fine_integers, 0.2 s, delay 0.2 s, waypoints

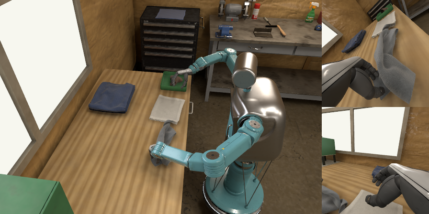R 504 -205 1033, 20 65 -73, 97 -3 25, 39, tips 15 20 124, 21 74 125, 4 74 125. L 574 280 843, 0 0 -100, -55 84 1, 32, tips 15 -23 124, 21 -70 125, 4 -70 125. Base. Camera 409 1161 1979, 12 -76 -64, -99 -16 1
50423,-20504,103256,-18180,-19393,-9449,3945,1483,1970,12415,2107,7403,12496,364,7426,12547,57410,28036,84310,8953,-30092,-76,3184,1505,-2302,12406,2086,-6960,12517,386,-7012,12518,0,0,0

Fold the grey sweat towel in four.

50435,-20479,103248,-18195,-19433,-9450,3920,1507,1985,12419,2103,7411,12493,367,7434,12543,57438,28050,83797,9067,-30103,49,3264,1517,-2265,12413,2089,-7097,12563,383,-7006,12522,-10,-35,-2
